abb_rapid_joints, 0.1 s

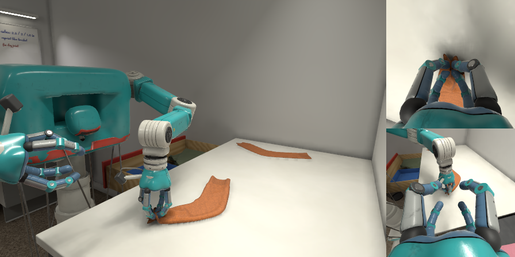R joints 68 85 -78 106 -1 42 -145, 462 -224 1018, 18 94 -28, 66 -32 -68, 50, tips 0 -32 123, 31 0 123, 0 31 123, -31 0 124. L joints 76 12 -68 69 71 -85 82, 484 -29 821, 3 -7 -100, -98 -22 -2, 7, tips 0 11 121, 10 0 121, 0 -10 121, -9 0 120. Torso joints 407. Base. Camera 899 -435 1177, -58 79 -21, 81 59 2
T_ROB_R: MoveAbsJ [68.0,85.3,-78.4,106.0,-1.3,42.0,-145.1], vmax, fine, tool0;
T_ROB_R: g_MoveTo 49.8;
T_ROB_R: Set_thumb [0.0,-31.7,123.2];
T_ROB_R: Set_index [30.9,0.0,123.4];
T_ROB_R: Set_middle [0.0,31.5,123.3];
T_ROB_R: Set_ring [-31.2,0.0,123.5];
T_ROB_L: MoveAbsJ [75.8,11.8,-67.8,68.7,71.3,-84.8,81.6], vmax, fine, tool0;
T_ROB_L: g_MoveTo 7.3;
T_ROB_L: Set_thumb [0.0,10.8,120.7];
T_ROB_L: Set_index [9.8,0.0,120.7];
T_ROB_L: Set_middle [0.0,-9.9,120.6];
T_ROB_L: Set_ring [-9.3,0.0,120.1];
Set_torso [406.9];
Set_base [0.0,0.0,0.0];

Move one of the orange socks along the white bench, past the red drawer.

T_ROB_R: MoveAbsJ [68.0,85.3,-78.4,106.1,-1.3,41.9,-145.0], vmax, fine, tool0;
T_ROB_R: g_MoveTo 49.7;
T_ROB_R: Set_thumb [0.0,-31.8,123.2];
T_ROB_R: Set_index [31.3,0.0,123.4];
T_ROB_R: Set_middle [0.0,31.2,123.1];
T_ROB_R: Set_ring [-31.3,0.0,123.5];
T_ROB_L: MoveAbsJ [76.4,10.5,-68.4,66.6,71.4,-85.7,81.1], vmax, fine, tool0;
T_ROB_L: g_MoveTo 0.0;
T_ROB_L: Set_thumb [0.0,0.5,114.6];
T_ROB_L: Set_index [-7.1,0.0,110.3];
T_ROB_L: Set_middle [0.0,6.9,110.4];
T_ROB_L: Set_ring [6.1,0.0,110.6];
Set_base [0.2,0.0,0.0];
